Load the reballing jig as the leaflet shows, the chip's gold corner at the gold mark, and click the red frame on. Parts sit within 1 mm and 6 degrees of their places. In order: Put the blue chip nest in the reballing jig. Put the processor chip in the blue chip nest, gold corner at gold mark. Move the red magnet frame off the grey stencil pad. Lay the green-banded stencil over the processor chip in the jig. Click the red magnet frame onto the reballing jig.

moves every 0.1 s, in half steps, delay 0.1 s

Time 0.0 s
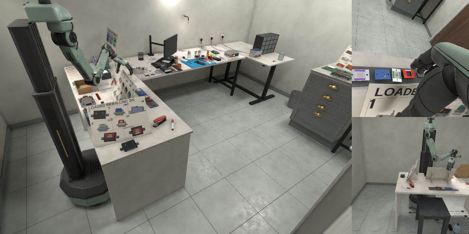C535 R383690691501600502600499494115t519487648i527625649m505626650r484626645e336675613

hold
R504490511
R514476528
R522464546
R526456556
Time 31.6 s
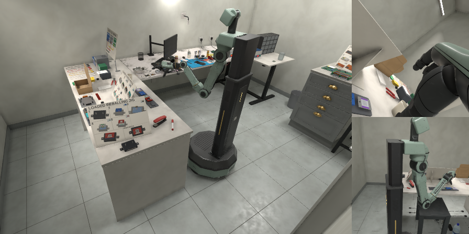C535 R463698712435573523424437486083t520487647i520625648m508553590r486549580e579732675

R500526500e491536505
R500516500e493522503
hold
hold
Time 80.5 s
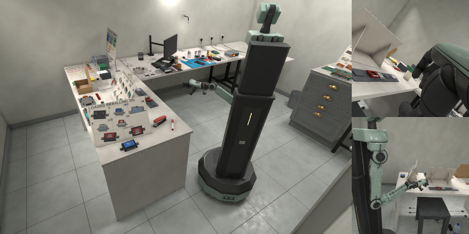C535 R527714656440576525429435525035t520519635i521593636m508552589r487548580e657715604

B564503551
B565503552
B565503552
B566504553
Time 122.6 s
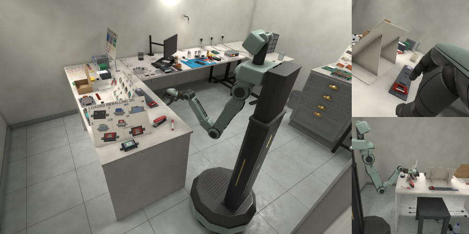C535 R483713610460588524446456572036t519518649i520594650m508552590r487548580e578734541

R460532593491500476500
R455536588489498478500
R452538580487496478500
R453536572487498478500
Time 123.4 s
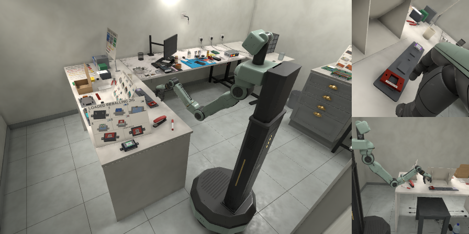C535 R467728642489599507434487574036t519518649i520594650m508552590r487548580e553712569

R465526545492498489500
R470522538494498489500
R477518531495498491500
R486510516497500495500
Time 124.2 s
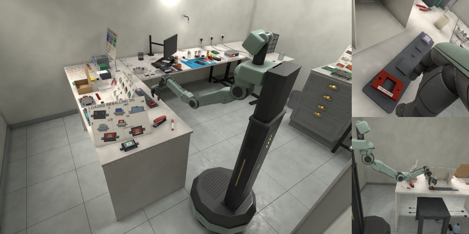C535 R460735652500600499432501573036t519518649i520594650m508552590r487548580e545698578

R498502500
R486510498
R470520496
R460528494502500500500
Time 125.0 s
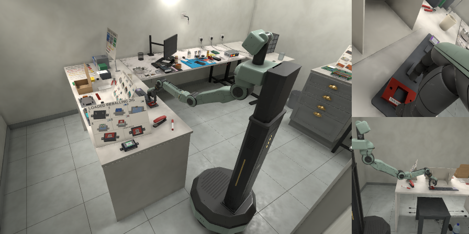C535 R451743651500600500432500573036t519518649i520594650m508552590r487548580e540693577

R500528500
R500524500
R500516500
R500508500
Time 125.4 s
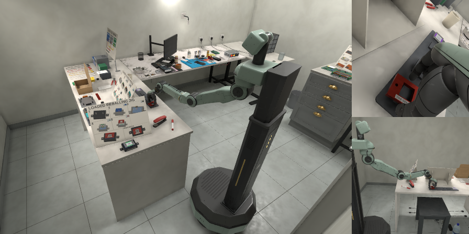C535 R451749651500600500432500573036t519518649i520594650m508552590r487548580e540693577

hold
hold
Ri500497500
Ri500495500
hold
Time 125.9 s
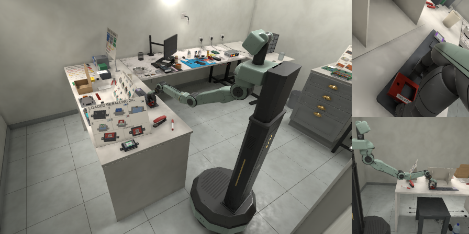C535 R451750651500600500432500574035t519518649i520592650m508552590r487548580e540693577

Ri500495500
Ri500495500
Ri500495500
Ri500495500
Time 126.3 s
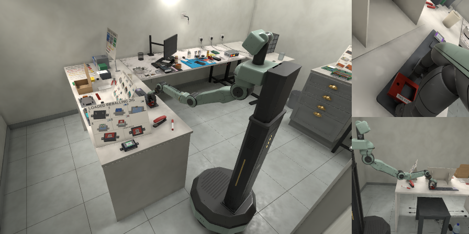C535 R451750651500600500432500574032t519518649i520587650m508552590r487548580e540693577

Ri500495500
Ri500495500
Rt500504499i500497499m500500499
Rt501509499i501493498m500500497r500500497
Rt501513498i502489497m500499496r500500496
R502498500i501488498m500500496
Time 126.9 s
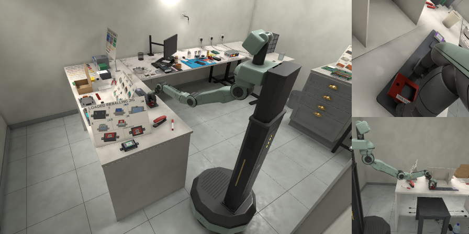C535 R451750651500600500432500574029t520520648i520584650m508552587r487548577e541693577

R500490500t500512499m500500496r500500496
R500478500i501488498m500500496
R500464500m500500496r500500497
R500460500m500500496r500501497
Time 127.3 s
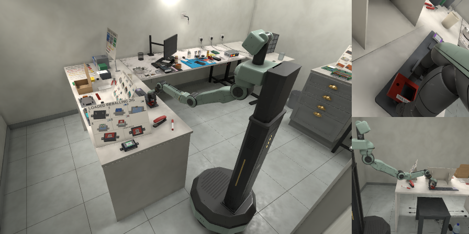C535 R451745651500600500432500574029t519520649i520584650m508552582r487548573e541693577

R500464500
R500474500m500500496r500501497
hold
R500496500m500501498r500501497
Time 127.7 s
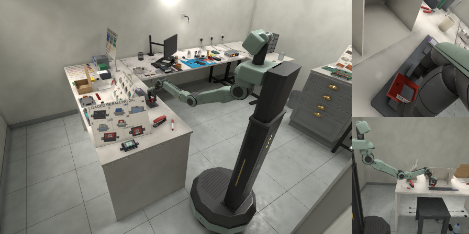C535 R451740651500600500432500574029t519520649i520584650m508552577r487550570e540692577

hold
Rm500502499r500501498
R505494495
R515486482503502505500
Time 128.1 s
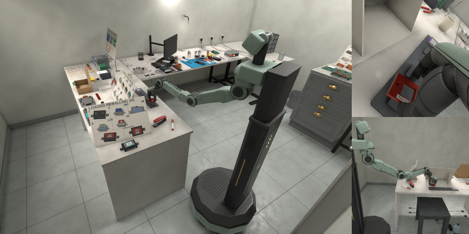C535 R451739651500600500432500574030t519520649i520584650m508554576r487551567e540693577

R525480469507502509500
R532478462508502511500
R532474458506502513500
R533474456506502511500
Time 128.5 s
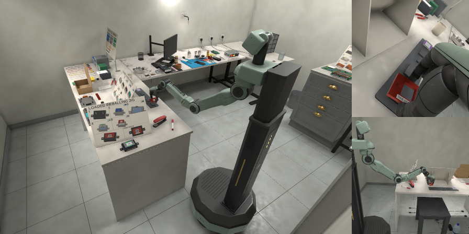C535 R457734643491599506434489574030t519520649i520584650m508554576r487551567e549708569

R535472455508502511500
R540468447508502513500
R545466444510502516500
R549464441510502518500
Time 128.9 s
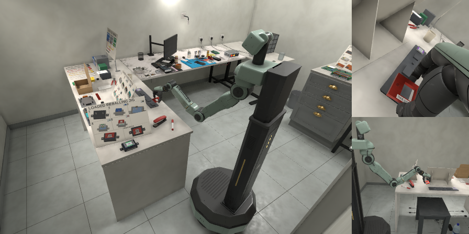C535 R466727633480597514437476574030t519520649i520584650m508554576r487551567e559721559

R552460435511504520500
R553458427511504520500
R552460419509502520500
R547464412507502521500
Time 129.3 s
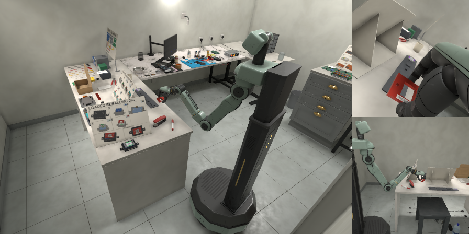C535 R477717617465591523444460573030t519520649i520584650m508554576r487551567e572731546

R540468407507502521500
R532474404505502519500
R523480398499500518500
R513488397498498516500
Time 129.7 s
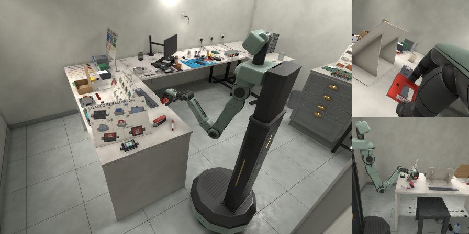C535 R484711596452583527453449572030t519520649i520584650m508554576r487551567e585738532

R503494395496498514500
R495502396492496513500
R487508397490496511500
R479514398489496508500
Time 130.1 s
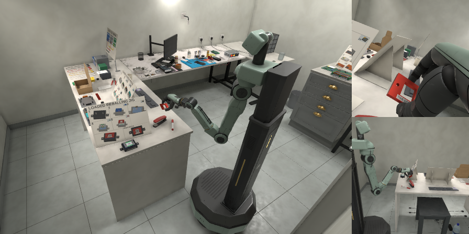C535 R483710573443579523457448573030t519520649i520584650m508554576r487551567e594740524

R472518401487494506500
R466520404487494504500
R461520405488494500500
R455522408486496496500
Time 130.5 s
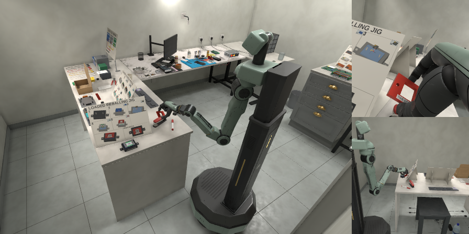C535 R476715551440579514456453576030t519520649i520584650m508554576r487551567e593740521

R450524412487498494500
R442526417487498490500
R435526422488498484500
R430528429491500480500
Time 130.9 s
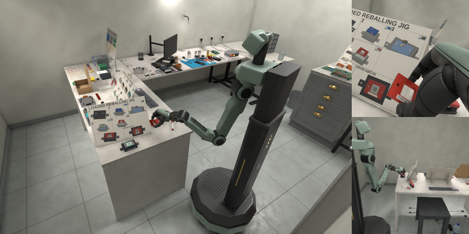C535 R463721531447584507452463580030t519520649i520584650m508554576r487551567e580737517

R423528436492502475500
R419528446492502473500
R420526456494502471500
R426526465496502471500
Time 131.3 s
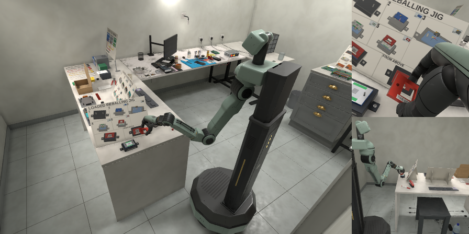C535 R446728519465594503448478583030t519520649i520584650m508554576r487551567e557727510

R434522470496502475500
R439520473497502477500
R443518475497502477500
R449518478497502481500
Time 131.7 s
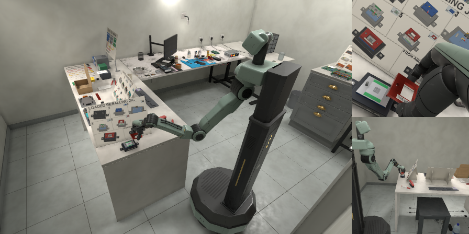C535 R433733512484599502447490584030t519520649i520584650m508554576r487551567e539714506

R456520481498502484500
R458520482498502486500
R464522485498502488500
R475528490499500492500
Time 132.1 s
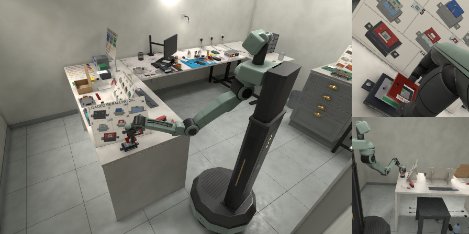C535 R424738508497600501448498586030t519520649i520584650m508554576r487551567e527700503

R487526494
R496514497500500500500
hold
hold
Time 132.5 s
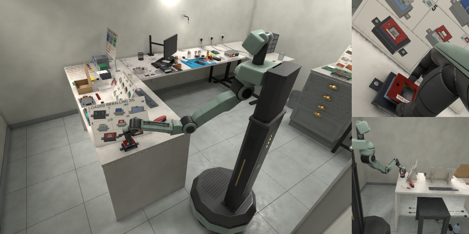C535 R423742507499600501448498585030t519520649i520584650m508554576r487551567e526698502

hold
R499502504
R499504504
R499504504
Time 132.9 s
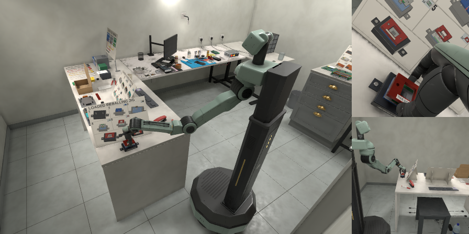C535 R422743507499600501448498585030t519520649i520584650m508554576r487551567e526698502

R499506504
R500506502
R500508500t502512498i501490498r500501500
R500510500
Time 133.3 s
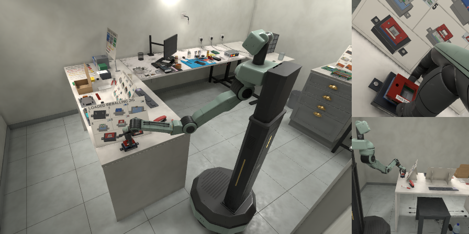C535 R422744508499600501448499585030t519520649i520584650m508554576r487551567e526698502

R500506500
hold
R500500502
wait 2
R500506500t501515498i501488497
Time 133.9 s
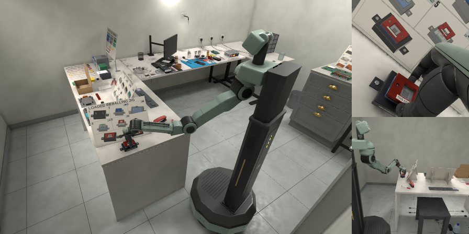C535 R422745508499600501448498585030t520519648i520583650m508554576r487552567e526698503

R500510500t501518498i502486497
R500512500i502485496
R500512502
R500514502t502518497
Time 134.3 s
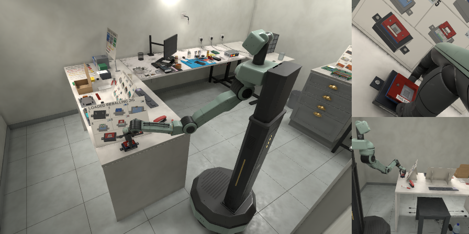C535 R422745508498600500448499585030t519520649i520583650m508554576r487552567e526698503

hold
R500510500
R500506500
R500502500
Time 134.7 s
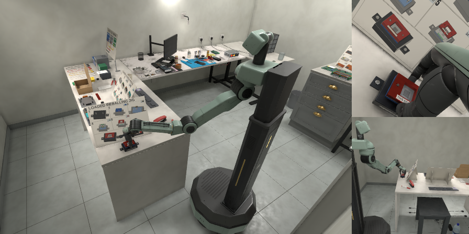C535 R422745508499600500448499585030t519520648i520583649m508554576r487552567e526698503

R500500500
hold
hold
Rt501509499i501493499
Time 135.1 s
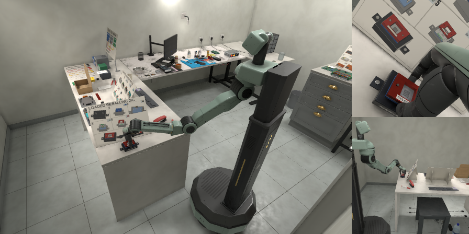C535 R422745508499600501448499585030t520520648i520583650m508554576r487552567e526698503

Rt499500500i500499500
Rt500499500i500501500
hold
Rt500499500i500501500
Ri500501500
Rt500496500i500505500m500500501r500500501
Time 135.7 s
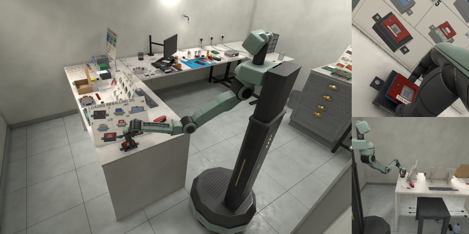C535 R422745508499600501448498585034t519517649i520585650m508554576r487552567e526698503

Rt500495500i500509500m500499506r500498505
Rt501497500m500500507r500497508
Rt500501500i500505500m500500507r500497508
R502498500t500503500m500500507r500499506
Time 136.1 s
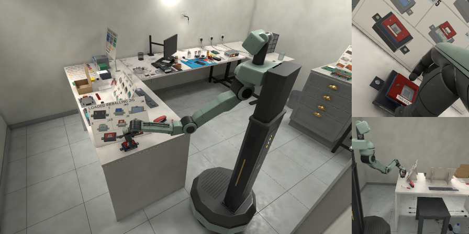C535 R422746508499600501448498585041t520514649i520594650m508554583r487549575e526698503

R502498498498500498500t500503500m500499506r500500504
R502498498t500505500i500496500m500499505r500500503
Rt500505500i500495500
Rt500505500
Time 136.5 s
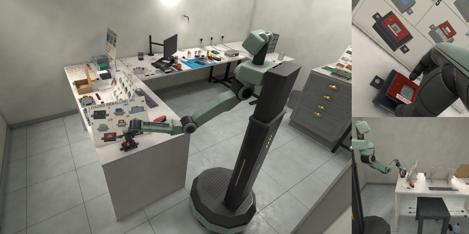C535 R423745507500600500448500585034t519519649i520592650m508553590r487548579e526698503

Rt500504500i500495500
Rt500499500
R500500500i500496500
Ri500496500
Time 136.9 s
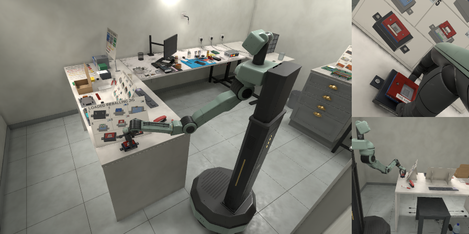C535 R423745507500600500448500585032t519518649i520586650m508552590r487548579e526698503

Ri500496500
Rt500504500i500498500
Rt501510499i501492498m500500497r500500498
Rt501516498i502486497m500499496r500500496
Rt501517497i502485496
R500500500t501518497i502484496m500500496r500500496
R500504500m500500496r500500497
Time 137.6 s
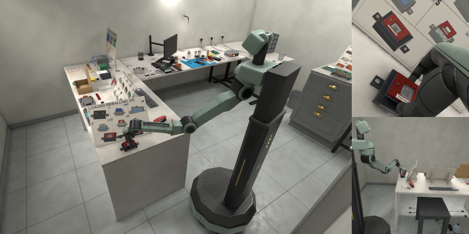C535 R423745507500600500448500585028t519521648i520585649m508552586r487548576e526698503

R500506500i502484497m500500496r500500497
R500508500m500500496r500501497
R500510500
Rm500500496r500501497
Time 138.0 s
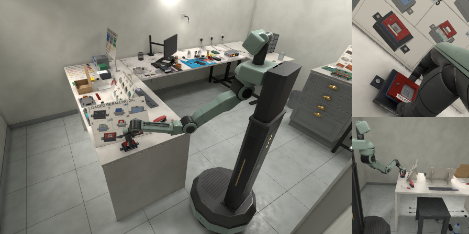C535 R423745507499600500448499585028t519521648i520585650m508552581r487549572e526698503

R502508500
R502504500m500501497r500501497
R500502500
R500498500
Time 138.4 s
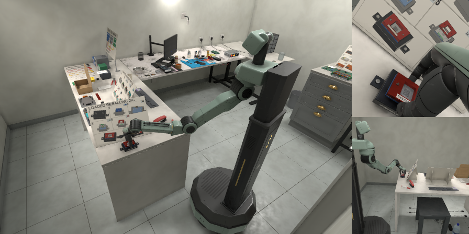C535 R423745507499600500448499585028t519521648i520585650m508553577r487550568e526698503

R500496500m500501499r500501499
hold
hold
R500496500498500500500
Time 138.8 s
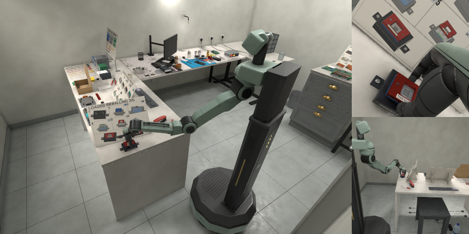C535 R423745507500600500448499585029t519521648i520585650m508554576r487551567e526698502

hold
hold
R500494500
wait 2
Rt501509499i501492498
Rt500501500i500501500
Rt500499500
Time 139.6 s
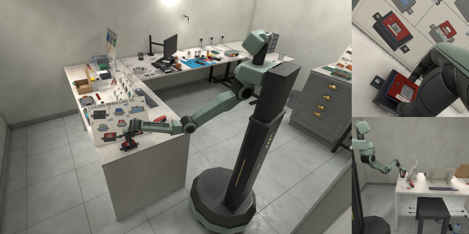C535 R423745507500600500448500585030t519520649i520586650m508554576r487551567e526698503

hold
R502498500t500499500i500501500
hold
Rt500495500i500505500m500500501r500500501
Rt500496500i500507500m500499506r500498506
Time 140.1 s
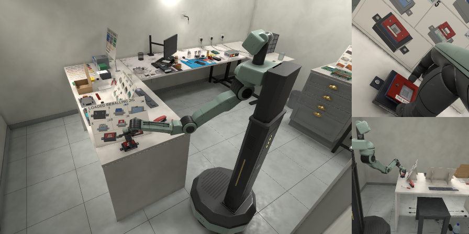C535 R423744507500600500448500585033t519519649i519588650m508554576r487551567e526698503

Rt500498500m500498509
Rt501501500m500498509r500499506
R500492500t501503500m500500507r500499507
R502474500m500501505
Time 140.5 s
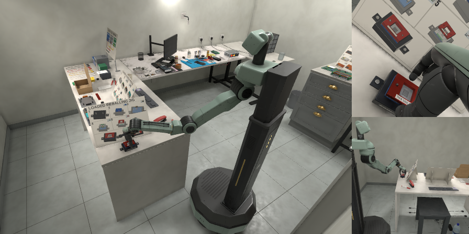C535 R423744507500600500448500585037t519516649i519594650m508552585r487549574e526698503

R504456501499498504500r500499504
R512446502500494512500
R520446503499490520500r500500501
R522454501500488526500
